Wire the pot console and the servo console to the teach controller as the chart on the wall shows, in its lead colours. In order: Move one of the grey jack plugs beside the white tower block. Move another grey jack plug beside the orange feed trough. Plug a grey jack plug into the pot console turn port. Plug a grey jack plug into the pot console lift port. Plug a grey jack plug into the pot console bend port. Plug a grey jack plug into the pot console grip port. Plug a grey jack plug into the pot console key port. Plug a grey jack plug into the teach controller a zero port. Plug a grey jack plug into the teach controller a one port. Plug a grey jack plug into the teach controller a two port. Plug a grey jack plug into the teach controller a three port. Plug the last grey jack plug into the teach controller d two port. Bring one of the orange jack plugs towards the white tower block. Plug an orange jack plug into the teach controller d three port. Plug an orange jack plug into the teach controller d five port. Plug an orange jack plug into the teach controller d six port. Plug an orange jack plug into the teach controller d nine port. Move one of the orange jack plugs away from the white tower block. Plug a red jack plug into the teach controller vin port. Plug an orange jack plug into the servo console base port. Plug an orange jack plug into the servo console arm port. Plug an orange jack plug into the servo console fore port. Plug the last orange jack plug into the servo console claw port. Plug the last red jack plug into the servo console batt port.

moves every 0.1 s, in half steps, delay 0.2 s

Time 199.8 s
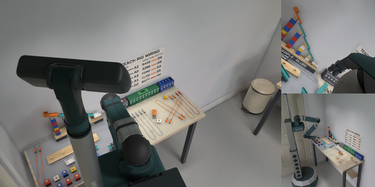C546 R470821433479588543472453584096t515488623i521606624m504606625e469725446

hold
R500500502494500497500
R498498502481500492500
R498498504468500487500
R497498506460500484500
R497496508456500482500
R497496508454500481500
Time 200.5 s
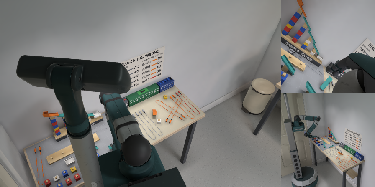C546 R469821433488597520468477592096t515488623i521606624m504606625e468710448

R498496504460500484500
R500496504471500489500
R500498502483500494500
hold
R500500502498500498500
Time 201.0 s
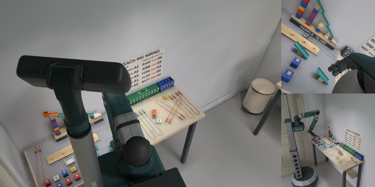C546 R470821433498600494467505594096t515488623i521606624m504606625e469688446

hold
R500500500
hold
B504500500
B515500500
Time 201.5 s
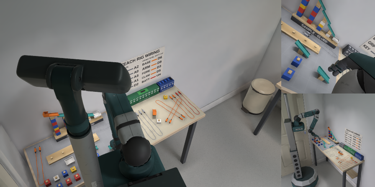C546 R470821433499600494467506594096t515488623i521606624m504606625e469687446

B529500500
B542500500
B552500499
B559500499
B562500499
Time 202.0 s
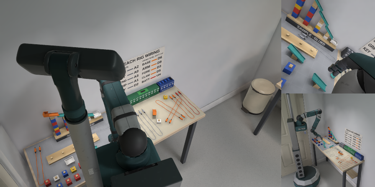C546 R464821449499600494467505594096t515488623i521606624m504606625e464687462

B561500500
B556500500
B547500500
B535500500
B521500500
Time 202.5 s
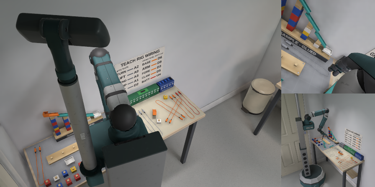C546 R454821479499600493468506594096t515488623i521606624m504606625e454687490

hold
hold
hold
hold
hold
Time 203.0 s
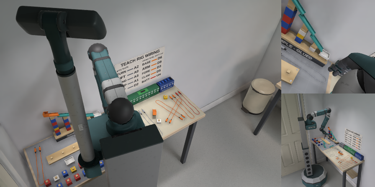C546 R453821482499600494468505594096t515488623i521606624m504606625e452687495

hold
hold
hold
Ri499500500m500496500
Ri497500500m500476497
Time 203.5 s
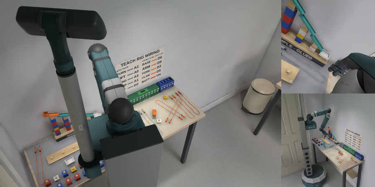C546 R453821482499600494468506594096t515488623i521606624m504606625e452687495

Ri496500500m501449480
Ri495500500m502445456
Rm502465456
Rm501487473
hold
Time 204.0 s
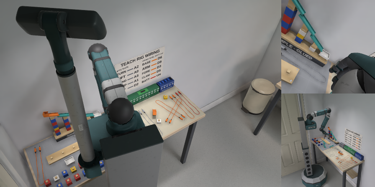C546 R453821482499600494468506594073t515488623i516605624m506546587e452687495

Rm500499495
hold
hold
R514500523500508500500t500504501i500497501
R531498547502518502500t500505502i500490502
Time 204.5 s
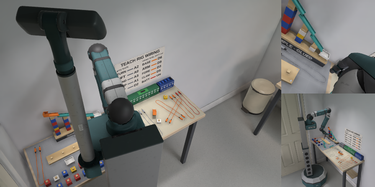C546 R453821482499600494468506594072t515488623i515606624m506544575e452687495

R548498571502526502500t500502501i500492503
R559496584502530502500t500511502i500484502m500500497
R564496592502530502500t500511500i500496500m500500499
R566496592504528500500t500511499i500492494
R568496593504524500500t500507495i500495490m500500501
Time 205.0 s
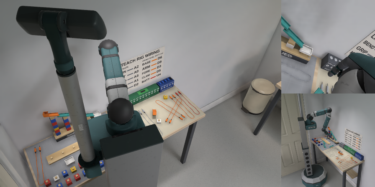C546 R464821500496600496489504599053t515499625i515590627m506544573e469682498

R568496593504522500500t500508490i501488482m500500501
R566496592504520500500t501511483i501490486
R564496588504518500500t501510486i501490492
R556498576502516500500t500511491i500497498
R545498560502512500500t499503497i500496500
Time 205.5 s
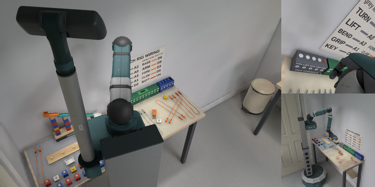C546 R481820524495600500509501600030t517515610i516576608m506544574e485679499

R525498531502506500500t500505499
R511498511t500502499i501496499m500500499
Rt501503500i500499500m500500501
Rt500502499i501495498m500500499
R500502498t500499500i500501500m500500501
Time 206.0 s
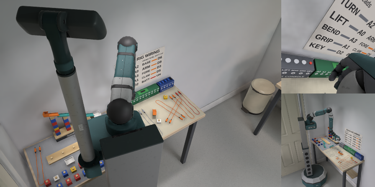C546 R487819532495600501514500599020t517522606i517571608m506544574e489679498

R500508498t500500501e500508500
R500518500t500500501e500520500
R500532500e500532500
R500544500e500544502
R500552500e500552504
